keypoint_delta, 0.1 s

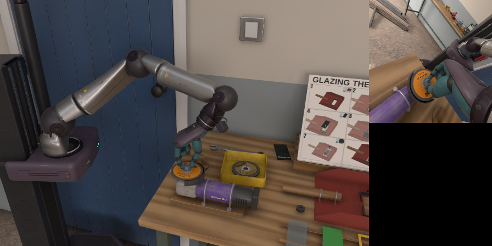R -1 613 880, 0 100 -1, -99 0 -12, 5, tips 15 34 124, 16 63 125, 7 45 62, -10 43 56, -22 42 51. Base. Camera 735, -1 47 88, 100 2 0

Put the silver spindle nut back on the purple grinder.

R500500499504500499495500506t499499500i500502500m500500500r500500500l501499501 B500500500
